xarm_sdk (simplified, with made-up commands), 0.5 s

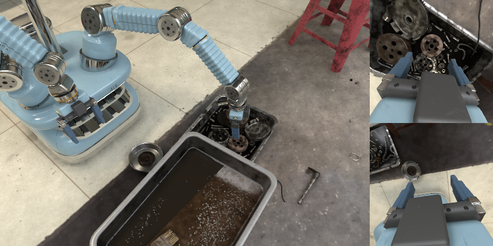R 409 -152 375, 29 1 -96, 0 -100 -1, 94. L 684 346 138, 13 8 -99, 40 -92 -2, 94. Camera 1022 -371 1090, -42 47 -77, 76 66 -1
right.set_servo_cartesian([408.9, -151.9, 374.6, -179.6, -17.0, 0.0])
right.set_gripper_position(850)
left.set_servo_cartesian([683.9, 345.8, 138.1, -178.8, -8.6, 23.2])
left.set_gripper_position(850)

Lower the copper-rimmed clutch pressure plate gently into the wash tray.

right.set_servo_cartesian([405.3, -170.4, 385.9, -180.0, -16.9, 0.0])
left.set_servo_cartesian([691.2, 348.7, 89.7, -179.0, -10.1, 24.6])
